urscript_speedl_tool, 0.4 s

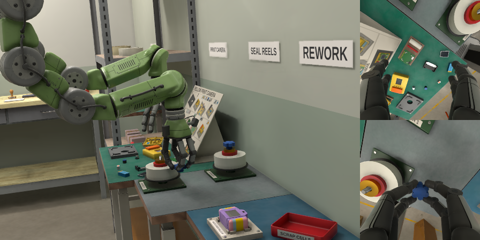R -31 395 1373, 1 100 0, 68 0 -74, 12, tips 19 -10 147, 18 18 146, -18 12 146, -18 -15 146. L -91 318 1661, 0 100 -1, -69 0 -73, 126, tips 18 74 147, 18 -74 147, -18 -74 147, -18 74 147. Base. Camera 485, -1 18 98, 100 8 0

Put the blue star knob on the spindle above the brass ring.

speedl(in_tool([0.025, -0.191, -0.103, 0.00, -0.01, -0.43]), a=5) # right
rq_move(255) # right
set_thumb([0.000, 0.000, 0.000]) # right
set_index([0.000, 0.000, 0.000]) # right
set_middle([0.000, 0.000, 0.000]) # right
set_ring([0.000, 0.000, 0.000]) # right
speedl(in_tool([-0.001, 0.000, 0.000, 0.00, 0.00, 0.00]), a=5) # left
rq_move(0) # left
set_thumb([0.000, 0.000, 0.000]) # left
set_index([0.000, 0.000, 0.000]) # left
set_middle([0.000, 0.000, 0.000]) # left
set_ring([0.000, 0.000, 0.000]) # left
set_base([0.000, 0.000, 0.000])
